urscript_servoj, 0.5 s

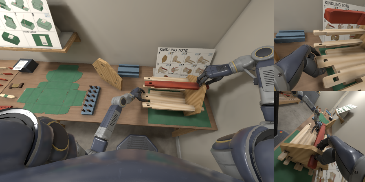R joints 69 66 -67 70 104 -102 -86, 441 -353 1129, 0 12 -99, 4 99 12, 12, tips 16 33 124, 26 60 125, 7 60 125, -10 42 56, -22 42 51. L joints 34 -7 -49 90 28 -39 14, 438 -29 936, 1 -68 -73, -100 -3 1, 28, tips 15 -17 124, 17 -75 126, 6 -45 62, -10 -43 56, -22 -41 51. Torso joints 760. Base. Head 4 60. Camera 98 4 1604, 50 3 -87, 6 -100 0
servoj([1.2088, 1.1534, -1.1668, 1.2197, 1.8165, -1.7796, -1.4972]) # right
rq_move(224) # right
set_thumb([0.016, 0.033, 0.124]) # right
set_index([0.026, 0.060, 0.125]) # right
set_middle([0.007, 0.060, 0.125]) # right
set_ring([-0.010, 0.042, 0.056]) # right
set_little([-0.022, 0.042, 0.051]) # right
servoj([0.6016, -0.1291, -0.8535, 1.5726, 0.4891, -0.6888, 0.2480]) # left
rq_move(180) # left
set_thumb([0.015, -0.017, 0.124]) # left
set_index([0.017, -0.075, 0.126]) # left
set_middle([0.006, -0.045, 0.062]) # left
set_ring([-0.010, -0.043, 0.056]) # left
set_little([-0.022, -0.041, 0.051]) # left
set_torso([0.760])
set_base([0.000, 0.000, 0.0000])
set_head([0.0612, 1.0481])

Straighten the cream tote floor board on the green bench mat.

servoj([1.2073, 1.1411, -1.1628, 1.1532, 1.8198, -1.7978, -1.5568]) # right
rq_move(254) # right
set_thumb([0.019, 0.063, 0.111]) # right
set_index([0.021, 0.043, 0.118]) # right
set_middle([0.005, 0.045, 0.117]) # right
set_ring([-0.010, 0.043, 0.056]) # right
set_little([-0.021, 0.041, 0.052]) # right
servoj([0.5826, -0.0427, -0.8719, 1.4887, 0.6029, -0.6626, 0.2155]) # left
rq_move(220) # left
set_thumb([0.015, -0.050, 0.114]) # left
set_index([0.019, -0.042, 0.115]) # left
set_little([-0.021, -0.041, 0.051]) # left
set_head([0.0584, 1.0469])
